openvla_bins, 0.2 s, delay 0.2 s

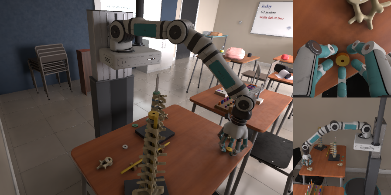R 390 241 816, -5 89 44, 58 39 -72, 40, tips 0 -28 147, 27 -9 147, 16 22 146, -17 23 147, -26 -8 146. Base. Camera 574, 5 -90 -44

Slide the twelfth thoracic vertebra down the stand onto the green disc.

131 112 125 126 158 143 84 128 123 128 133 127 128 131 132 128 125 132 128 123 126 128 128 128 128
